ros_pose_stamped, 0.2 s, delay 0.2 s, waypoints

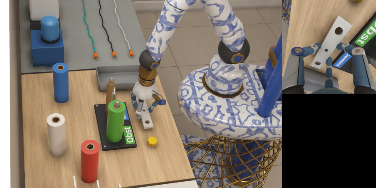R 370 57 35, 0 1 -100, 99 13 0, 47, tips 0 -33 147, 26 16 147, -27 16 146. Base. Camera 597 1152 1212, -14 -70 -70, -99 9 11
pose: {position: {x: 0.3699, y: 0.0568, z: 0.0349}, orientation: {x: -0.661, y: -0.750, z: -0.003, w: 0.002}}
gripper: {position: 0.0469}
thumb: {thumb_x: 0.0000, thumb_y: -0.0326, thumb_z: 0.1469}
index: {index_x: 0.0265, index_y: 0.0157, index_z: 0.1467}
middle: {middle_x: -0.0266, middle_y: 0.0158, middle_z: 0.1463}
base: {forward: 0.0000, left: 0.0000, turn_left: 0.000}

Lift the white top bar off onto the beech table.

pose: {position: {x: 0.3699, y: 0.0568, z: 0.0114}, orientation: {x: -0.661, y: -0.750, z: -0.002, w: -0.002}}
gripper: {position: 0.0325}
thumb: {thumb_x: 0.0000, thumb_y: -0.0278, thumb_z: 0.1461}
index: {index_x: 0.0234, index_y: 0.0137, index_z: 0.1456}
middle: {middle_x: -0.0236, middle_y: 0.0138, middle_z: 0.1452}
base: {forward: 0.0000, left: -0.0004, turn_left: 0.000}
